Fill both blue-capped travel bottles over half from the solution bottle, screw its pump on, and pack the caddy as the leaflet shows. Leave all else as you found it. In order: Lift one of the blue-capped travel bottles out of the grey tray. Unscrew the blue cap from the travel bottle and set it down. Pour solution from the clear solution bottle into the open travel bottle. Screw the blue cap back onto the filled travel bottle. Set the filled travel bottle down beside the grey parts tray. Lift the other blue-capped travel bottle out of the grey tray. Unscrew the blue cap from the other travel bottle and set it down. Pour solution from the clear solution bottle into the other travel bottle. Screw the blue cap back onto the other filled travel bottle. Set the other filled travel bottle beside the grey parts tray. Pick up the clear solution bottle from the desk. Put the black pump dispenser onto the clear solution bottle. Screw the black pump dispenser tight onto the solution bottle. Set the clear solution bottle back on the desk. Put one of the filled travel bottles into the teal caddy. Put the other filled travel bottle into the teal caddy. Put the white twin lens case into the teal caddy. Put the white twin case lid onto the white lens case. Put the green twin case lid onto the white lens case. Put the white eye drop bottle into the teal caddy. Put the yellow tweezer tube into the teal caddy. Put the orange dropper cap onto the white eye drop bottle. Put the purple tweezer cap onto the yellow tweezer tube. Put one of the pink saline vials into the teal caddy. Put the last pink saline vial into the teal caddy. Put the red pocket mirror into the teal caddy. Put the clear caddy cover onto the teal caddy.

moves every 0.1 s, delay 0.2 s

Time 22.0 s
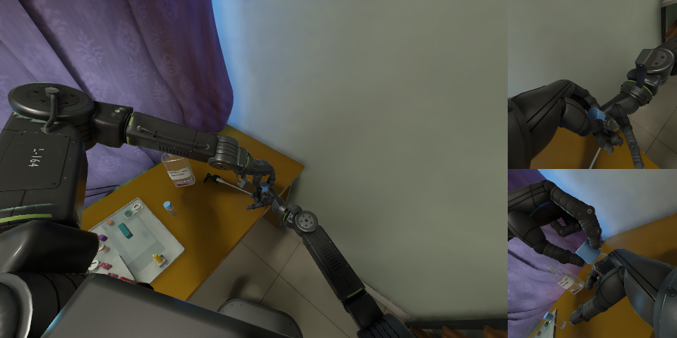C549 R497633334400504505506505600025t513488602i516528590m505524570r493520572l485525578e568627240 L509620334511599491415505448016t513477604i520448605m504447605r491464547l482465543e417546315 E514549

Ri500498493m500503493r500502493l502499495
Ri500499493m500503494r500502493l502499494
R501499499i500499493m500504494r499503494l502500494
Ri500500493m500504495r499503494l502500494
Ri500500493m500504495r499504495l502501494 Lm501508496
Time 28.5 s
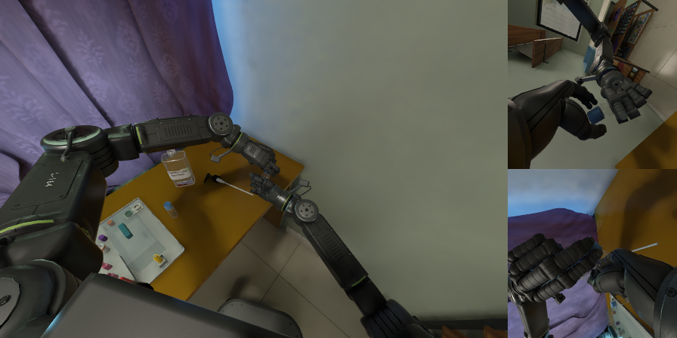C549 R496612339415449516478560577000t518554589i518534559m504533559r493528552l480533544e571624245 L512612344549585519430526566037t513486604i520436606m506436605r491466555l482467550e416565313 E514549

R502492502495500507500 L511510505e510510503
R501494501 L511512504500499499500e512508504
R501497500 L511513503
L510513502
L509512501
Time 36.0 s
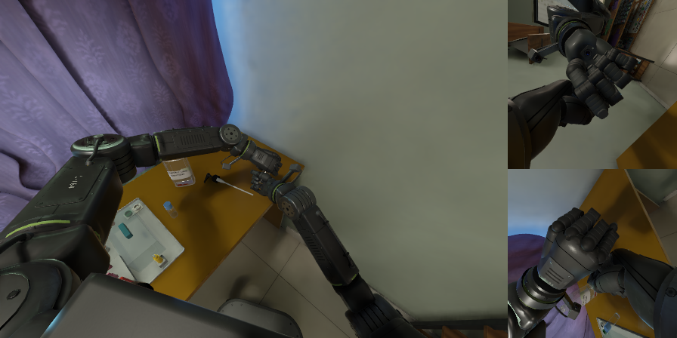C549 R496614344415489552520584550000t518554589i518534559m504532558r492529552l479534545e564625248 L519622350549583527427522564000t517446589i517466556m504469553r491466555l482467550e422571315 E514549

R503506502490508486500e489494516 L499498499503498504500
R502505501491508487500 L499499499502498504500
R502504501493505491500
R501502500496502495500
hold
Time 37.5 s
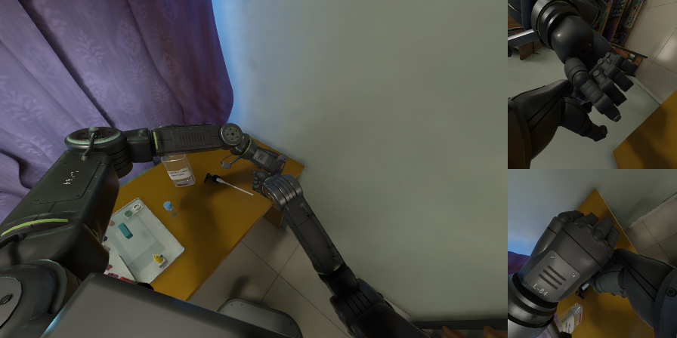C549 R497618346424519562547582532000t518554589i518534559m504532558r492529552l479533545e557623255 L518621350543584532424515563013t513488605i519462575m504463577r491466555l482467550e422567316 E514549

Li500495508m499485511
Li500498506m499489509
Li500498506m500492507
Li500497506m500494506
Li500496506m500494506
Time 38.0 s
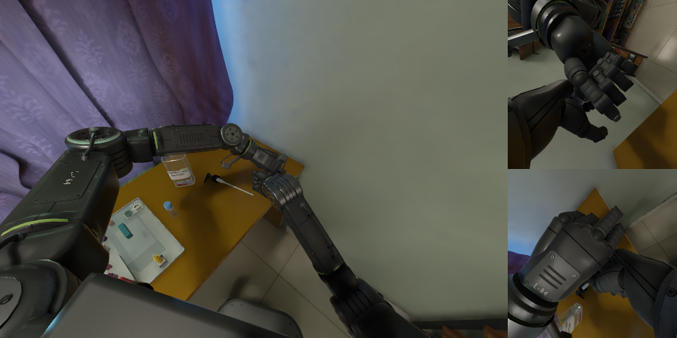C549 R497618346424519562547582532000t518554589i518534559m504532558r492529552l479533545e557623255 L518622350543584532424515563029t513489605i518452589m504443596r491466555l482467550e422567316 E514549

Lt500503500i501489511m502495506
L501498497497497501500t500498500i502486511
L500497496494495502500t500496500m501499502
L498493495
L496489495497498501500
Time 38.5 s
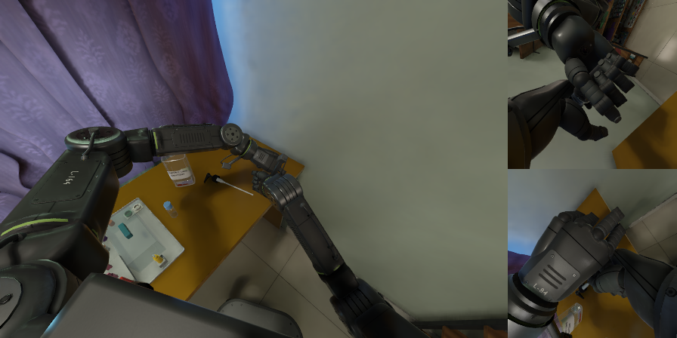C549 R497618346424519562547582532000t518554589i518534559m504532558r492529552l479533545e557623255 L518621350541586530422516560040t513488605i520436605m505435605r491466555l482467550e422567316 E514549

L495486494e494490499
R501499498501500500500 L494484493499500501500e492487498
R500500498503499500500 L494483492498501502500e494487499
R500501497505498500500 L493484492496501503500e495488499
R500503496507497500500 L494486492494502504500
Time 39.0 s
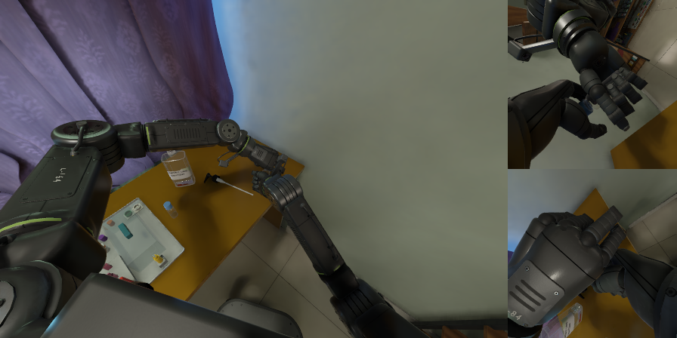C549 R497618346424519562547582533000t518554589i518534559m504532558r492529552l479533545e557623255 L516617348540587529420517558038t513486605i520435605m505435605r491466555l482467550e419563315 E514549

R501503496509497499500 L495488492492502505500
R500505495512496499500 L496492493491503506500
R500505494514494499500 L497495494490504507500
R500507494516493498500 L498500494489504508500
R501508493518492497500 L500503494488504508500
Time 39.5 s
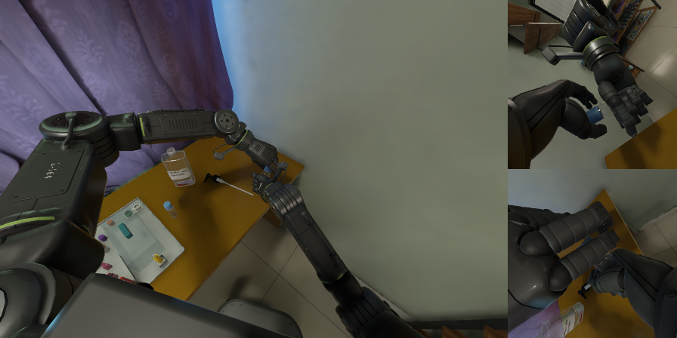C549 R497619345420510559545575548000t518554589i518534559m504532558r492529552l479533545e561625250 L512611344533593516421518559038t513486605i520435605m505435605r491466555l482467550e419558316 E514549

R501509492519491496500 L500505493489505508500
R501510492521489495500e523499489 L500505493490505508500
R501510492522488495500e524497493 L500506493491505508500
R501511492522487494500e524496496 L500506493492505508500
R502511492522487493500e522495500 L499506492492504507500
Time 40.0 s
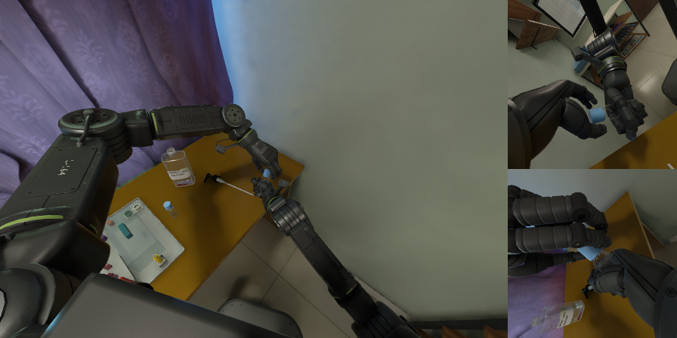C549 R496623342413500550541557571000t518554589i518534559m504532558r492529552l479533545e567626244 L512613342524597500423519561038t513486605i520435605m505435605r491466555l482467550e425559318 E514549

R502510492522487492500 L499506492493504507500
R502510492521486492500 L499506492495504507500
R502510492519486492500 L499506492497505507500
R502510493517487492500 L499506492499509506500
R502509494516487492500 L500505492502514505500e519498505
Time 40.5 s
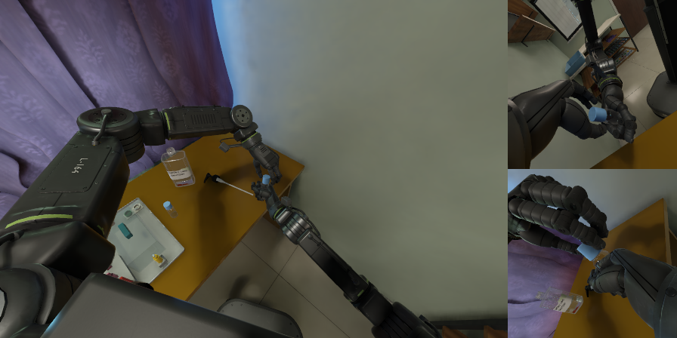C549 R497628338405497531529526592000t518554589i518534559m504532558r492529552l479533545e576624244 L511616338512599488425517564038t513486605i520435605m505435605r491466555l482467550e431559320 E514549

R502508494514488493500 L499505492505524503500e524495505
R502507494512489494500 L499504491509534501500e527494505
R501506494509490494500e506493508 L499503492514543498500e531481505
R501505495507492495500e508492511 L499503492517549496500e532470504
R500503496506493496500 L498501493518552494500e530466502
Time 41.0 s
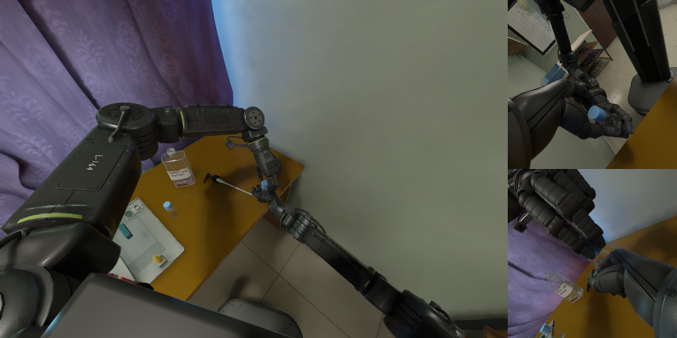C549 R497632335401502513513502599000t518554589i518534559m504532558r492529552l479533545e582619248 L510619335504600492450509586038t513486605i520435605m505435605r491466555l482467550e438558322 E514549

R501503497504496497500 L498501494518552493500e524471500
R501501498503497498500 L497501496515549493500e520473498
L498500498512544494500e516477497
L498499499509534496500
L499499499506524497500
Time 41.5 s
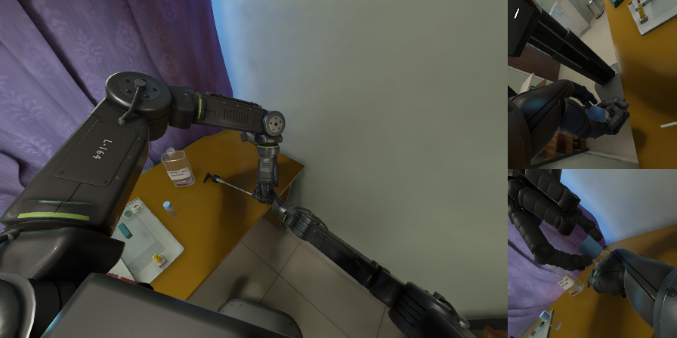C549 R497633334400507505505494600000t518554589i518534559m504532558r492529552l479533545e585616252 L509620334518598512530483594038t513486605i520435605m505435605r491466555l482467550e450543322 E514549

L499499499504513498500
L499499499502506499500
hold
hold
hold
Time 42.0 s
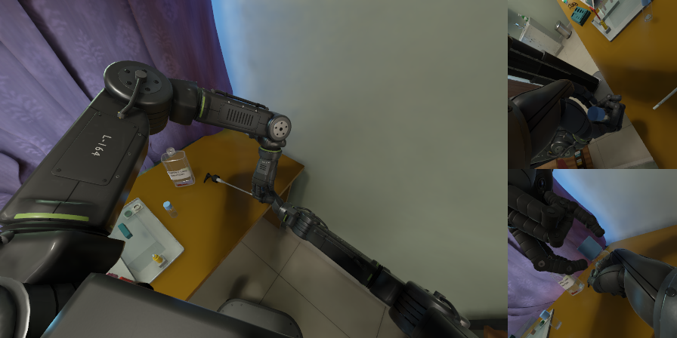C549 R497633334400507505504494600000t518554589i518534559m504532558r492529552l479533545e585616252 L509620334524596513549476584038t513486605i520435605m505435605r491466555l482467550e451541322 E514549

Rt496484513i499502492m501503493r500505495l503496501
Rt495468514m502502491r500504495l504495500
Rt496459512m503502489
Rt498455505i500502492m502502489r499504495l505497500
Rt499464500m501502489l503501500
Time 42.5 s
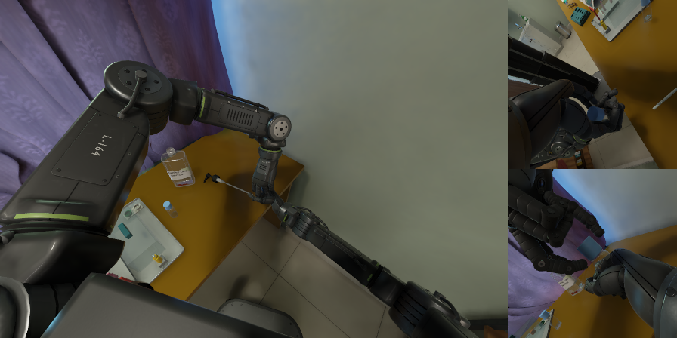C549 R497633334400507505504494600000t514533602i517533558m505531557r492528551l481529546e585616252 L509620334524596513549477584038t513486605i520435605m505435605r491466555l482467550e451541322 E514549

Rt500476498i500503492m500503491r499505497l501504500
Rt500488497m499503492r499506498l499506501
Ri499503492m498504495r500506499l499507502
Rm498507499r500506498l499507502
Ri500502491m499508502l500506500
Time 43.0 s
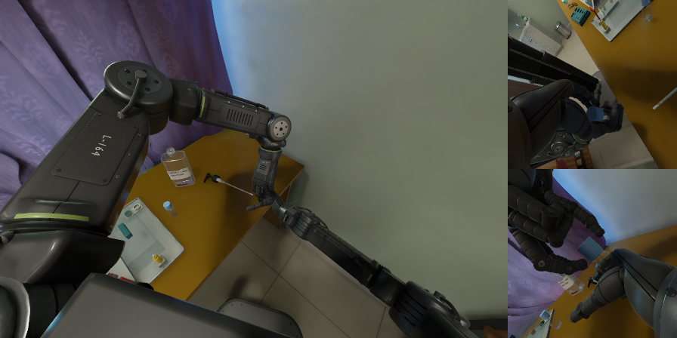C549 R497633334400507505504494600028t513489603i516532557m505528553r492529552l481530547e585616252 L509620334524596513549477584038t513486605i520435605m505435605r491466555l482467550e451541322 E514549

hold
Rm502506498r500504494l506495497
Rr500503492l507495497
Ri499502491m503504494r500503492l508495497 L500500498t500496500i500503500m500503500
Rm501503493l508496496 L500500497500499500500t500490500i500508500m500509500
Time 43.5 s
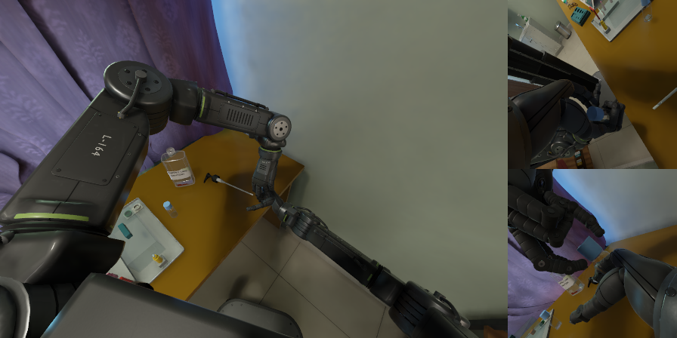C549 R497633334400507505504494600030t513488602i516531557m505532558r492528552l480533547e585616252 L509620334524596513549477584038t513486605i520435605m505435605r491466555l482467550e451541322 E514549

Rm500503492r499505496l507496496 L500500496500498500500t500487500i500512500m500512500
Rm498503492r498506499l504497498 L500499496499496500500t500489500i500512500m500512500
L500499497499494500500t500496498i500501499m500501499
Rm499505497r499507500l498506503 L500499498499489499500t501491496i499502498m500501497r500500498l500500498e497499500
R500500499i500503492m499506498r500507501l497506504 L500499499499480499500t502484494i498505497m500504496
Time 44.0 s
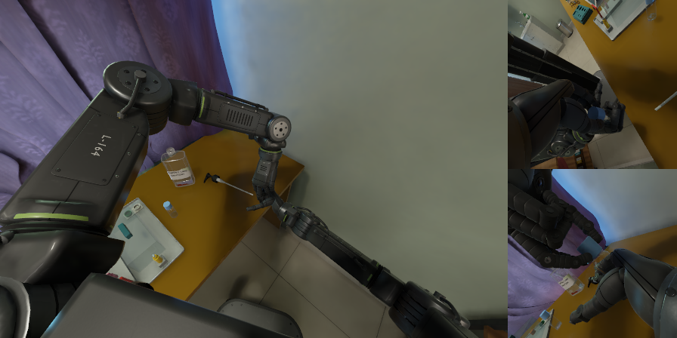C549 R497633334400507505504494600029t513488602i516530556m505530556r492527550l484527543e585616252 L509620333523596513547477586018t512477606i520445606m505446606r491466555l482467550e451541322 E514549

Rr500508501l498507503 L500499498497464498500t503485495i499507498m500506497r500500497l501500498e482499499
Ri499503491m500505496l499507503 L500499498496448498500t503485496i499508498m500507498l501499498
Rm501504494l500507501 L500498498495438497500r500500498e463504497
Rm502503492r501505496l503504499 L500498498495435497500r500500498l500500498e458506495
L500498498495434496500t503485495m499507498r500500498l500500498
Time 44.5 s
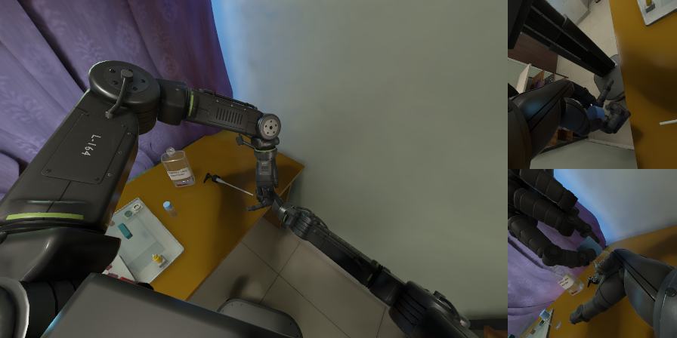C549 R497634334400507505504494600030t513488602i515530556m504532559r492530554l479535548e585616252 L510620333517597520500480598017t512475604i520444605m505446604r491466552l482466547e446541322 E514549

Rm500502493r499502494l505494497 L501498499495434496500
Rm499503491l505494497 L501498499495434496500r500499498l500499498e474491492
Rm498502491l505494497 L501498499495436496500e480487492
Rm498502490l505494496 L502498498496444496500
Rr500504497 L502498498497452496500t503485495i499508498r500499498l500499499e513465494
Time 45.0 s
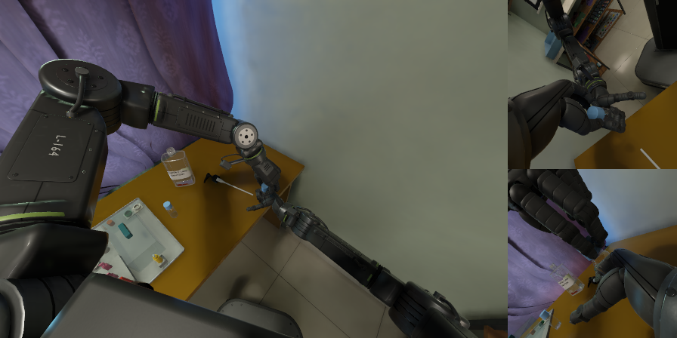C549 R497634334400507505505494600028t513488602i515529553m504531557r492528551l480531545e585617252 L509620334497598521411488544017t512475604i520445605m504446605r492466549l482466544e429539318 E514549

Rm500503492r500503496l503500499 L501498498497459497500e512471495
L501499496496457498500e493507500
L501499498495448497500e480537504
L500498501496438496500
R499499501499500500500 L499497503497433496500
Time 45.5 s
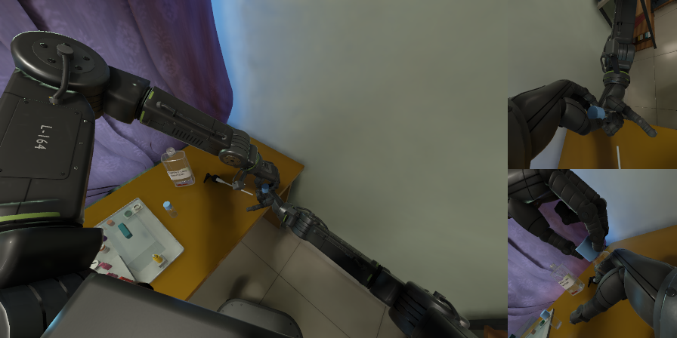C549 R497633334400507505505494600028t513488602i514528552m504530556r492528551l483527544e584617252 L509620333489599509403491476016t512474604i521445605m504446605r492465547l481465543e428535317 E514549

L500498502497432497500e516523509
L501498501496433497500e530509509
L501498500495433497500e541493508
L500498499495433497500e551477505
L499498499495433498500e558465500
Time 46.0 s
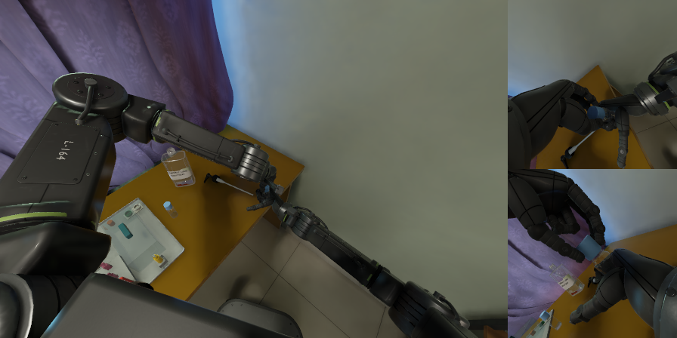C549 R497633334400507505505495600028t513488602i514528552m504530556r492528551l483527544e585616252 L510620333495600492469491405016t512475604i521445605m504446605r492465547l481465543e435544320 E514549

Rm501506497l499507503 L498498499495433499500e562457493
Rm502506498 L498498499495433499500e554468491
Rm502506498l499507503 L498497499495433499500e541483493
Rm501505496l500508503 L499498499496445499500e528492495
R499500499m500504494l500507501 L499498499497467500500
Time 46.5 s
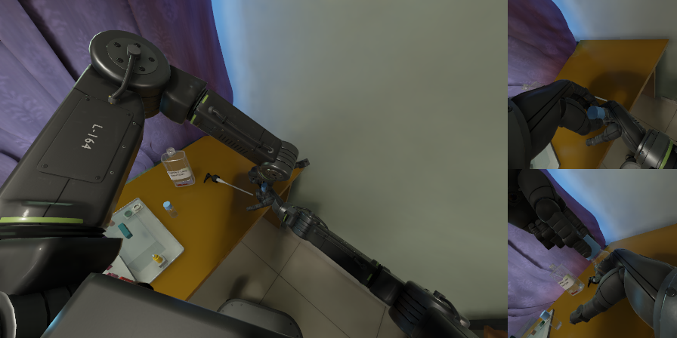C549 R497633334400507505505495600029t513488602i514529553m505532558r492528552l481530547e584616252 L509620333509599487555484418016t512475604i521445605m504446605r492465547l481465543e454531320 E514549

Rm500503492r500503495l502504499
Lt504485495i498509497r500499500
hold
hold
L499499498504491497500t502492498i499504499m500503499
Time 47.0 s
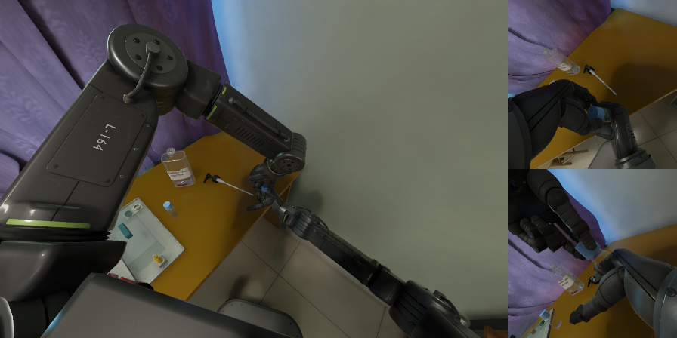C549 R497634334400507505504495600029t513488602i514529553m505532558r492528551l479534547e585616252 L509620333515598488582481446016t512475604i520445605m504446605r492464547l481465543e461529318 E514549

L498499498506488493500t499500500i501500500m500499500r500501500
L498499499504507491500t500501500i500499500e486493499
L498499501500534491500t500501500i500499500m500498500
L499499501500555495500t501502500i500498500m500498500e467498501
L500499500501563498500t500502500i500497500m500497500e460509504
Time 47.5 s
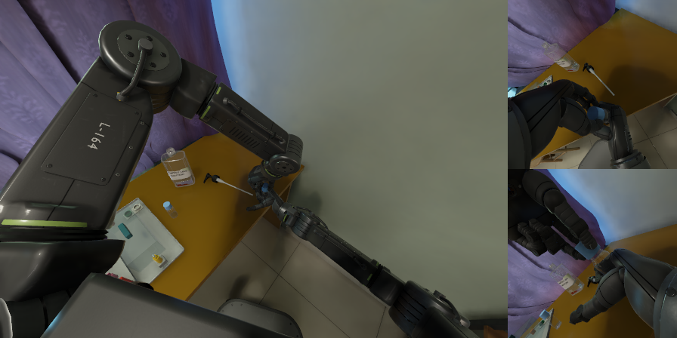C549 R497634334400507505504495600029t513488602i514529553m505532558r492528551l479534547e584616252 L509620333522597493580478445020t512477604i521443605m504445605r492465547l481465543e459528318 E514549

L501499499503566501500t500503500m500496500e457518505
L501499500504566502500i500499500m500498500e456523504
L501499500505566502500t500503500i500499500m500498500r500500502l500500502
L501499499506566502500m501499500r500501505l500502504e464516498
L501499498506566502500i499499500l501503504
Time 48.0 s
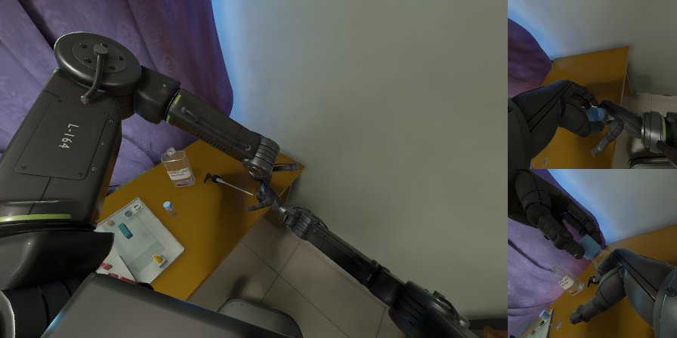C549 R497634334400507505505495600029t513488602i514529553m505531558r492528551l479534547e585616252 L510620333508597478500478402027t512480604i521441605m504440605r492465547l481465543e443532319 E514549

L501499498506566502500l501501504e474513497
L501499498505566502500r500500502l500500502e480513498
L501499498505566502500e484515499
L501500498505565502500r500500502l500500501
L501499498505565502500
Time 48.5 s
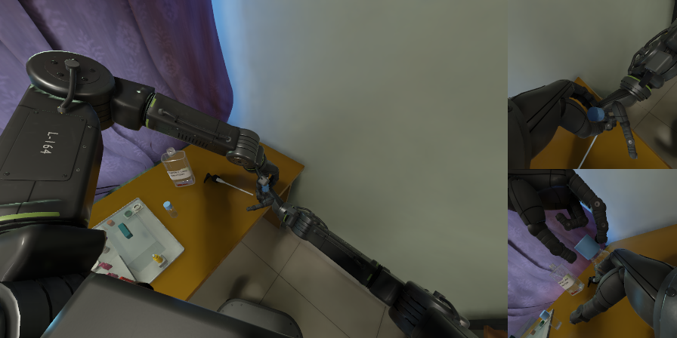C549 R497634334400507505505495600029t513488602i514529553m505531558r492528551l479534547e585616252 L509619333486599490417483446029t512482604i520440605m505440605r492466553l482467548e430537318 E514549

L501499498505566502500r500500502
L500499497504566502500l500500501
L500500497504566502500e512523506
L499500497504566502500
L499500497504566502500e527507507
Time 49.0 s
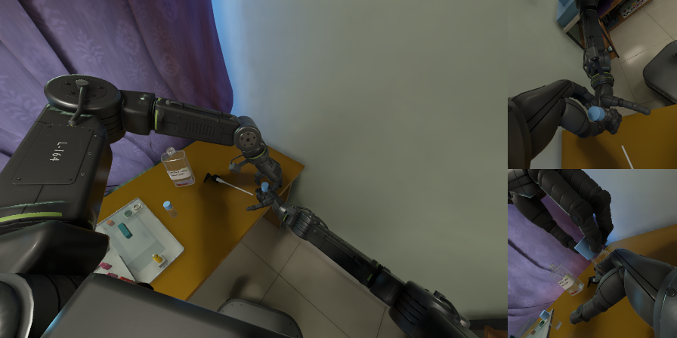C549 R497633334400507505505495600029t513488602i514529553m505531558r492528551l479534547e585616252 L509619334484598515410479539029t512482604i520440605m505440605r492466555l482467550e429545319 E514549

L499500497505566503500
L499500497505566503500e535488505
L498500498505566503500e538479503
L498499499505566503500e539470500
L498499500505562503500e535470497
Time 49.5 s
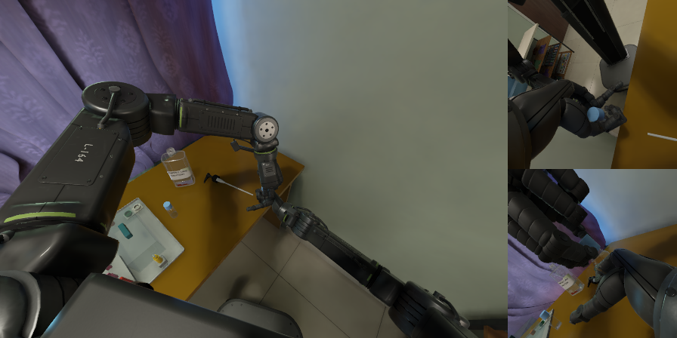C549 R497634334400507505505495600029t513488602i514529553m505531558r492528551l479534547e585616252 L509620333507596528495472596029t512482604i520440605m505440605r492466556l482467550e442546322 E514549

L499499500504543502500
L499499500503522502500
L499499500
hold
hold
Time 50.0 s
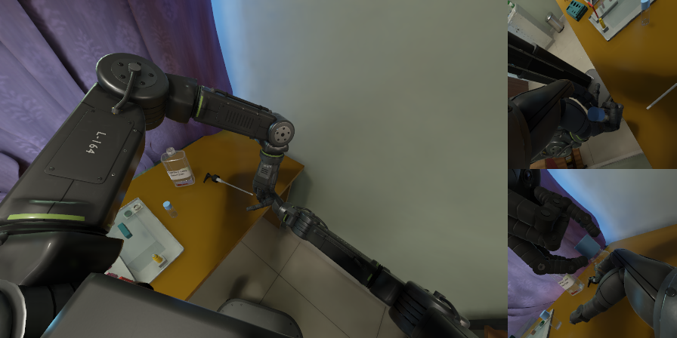C549 R497633334400507505505495600029t513488602i514529553m505531558r492528551l479534547e585616252 L509619333521595525549468581029t512482604i520440605m505440605r492466556l482467550e451538321 E514549

L500499499500500500500
hold
Lt501494500i500504500m500505500
L499500498500499500500t501489500i500510500m500511500
L500500498500497500500t501497500i500501500m500501500
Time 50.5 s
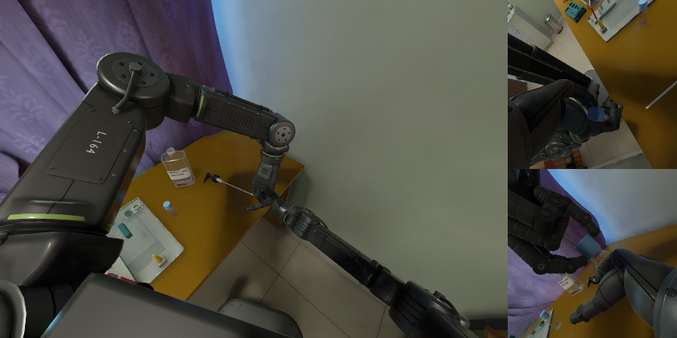C549 R497633334400507505505495600029t513488602i514529553m505531558r492528551l479534547e585616252 L509619333520595525549468581029t512482604i520440605m505440605r492466556l482467550e451538321 E514549

L500500498500496500500t501492498i500502500m500502499r500500498l501500499
L500499498499483499500t501485495i499504498m500505497l501500498e496500500
L501499498497463498500t501483494i499507498m500507497r500500497
L501499498496444497500t501483494i499509497m500508497l500500498e482501500
L501499499496435496500i499508498r500500498l500500498e477496498
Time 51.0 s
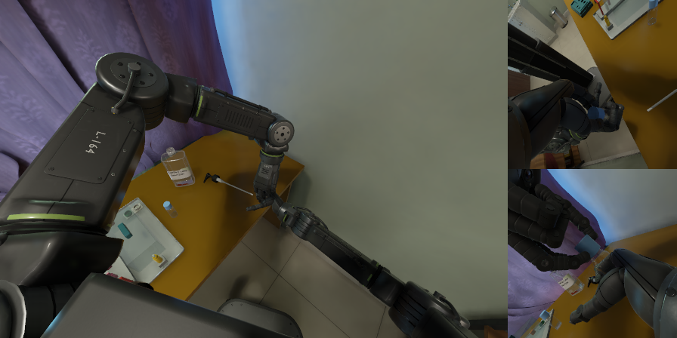C549 R497633334400507505505494600029t513488602i514528553m505531558r492528551l479534547e584616252 L509619333518595527538468587018t513475604i520444605m505444605r492466554l482467549e451538321 E514549

L501499499496432496500r500500498e472501498
L501498499495431495500t503483495i499506499r500500498l501500498
L501498500495431495500
L501499501495431495500r500500498l500500498e474494494
L501499500495432496500e477495494
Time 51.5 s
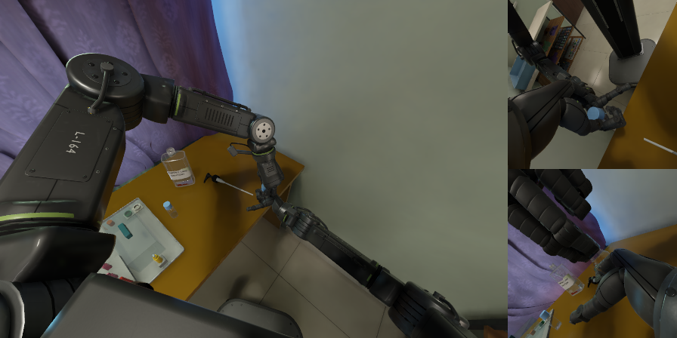C549 R497634334400507505505494600029t513488602i514528553m505531557r492528551l479534547e584617252 L509619333492596525438476575018t511475604i520445605m506444605r492466550l483467546e438538320 E514549

L501499500495434496500e478500495
Rm499504495l504496497 L501499500496435496500t504484495i499507498m499509497r500499498l500499499e484500496
Rm499504494l504494497 L500499500496435496500e484510498
Rm498503493l504493497 L500499500496434496500
Rl504494496 L500499501496433495500
